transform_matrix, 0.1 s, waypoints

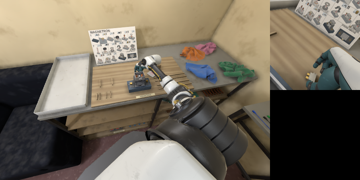R 515 -479 53, 5 29 -95, 99 -17 0, 22, tips 15 21 124, 15 72 125, 6 43 74, -10 40 66, -21 39 59. Base. Head -41 53. Camera 48 -54 677, 45 -39 -80, -65 -76 0
matrix: 0.165 0.985 0.050 0.515 0.940 -0.172 0.293 -0.479 0.297 -0.001 -0.955 0.053; gripper: 0.022; thumb: 0.015 0.021 0.124; index: 0.015 0.072 0.125; middle: 0.006 0.043 0.074; ring: -0.010 0.040 0.066; little: -0.021 0.039 0.059
base: 0.000 0.000 0.000
head: -0.710 0.926

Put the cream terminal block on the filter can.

matrix: 0.171 0.984 0.048 0.516 0.940 -0.178 0.291 -0.478 0.295 -0.005 -0.955 0.052; gripper: 0.021; thumb: 0.016 0.021 0.124; index: 0.016 0.073 0.125; middle: 0.006 0.043 0.073; little: -0.022 0.040 0.059
base: -0.001 0.000 0.000
head: -0.697 0.922
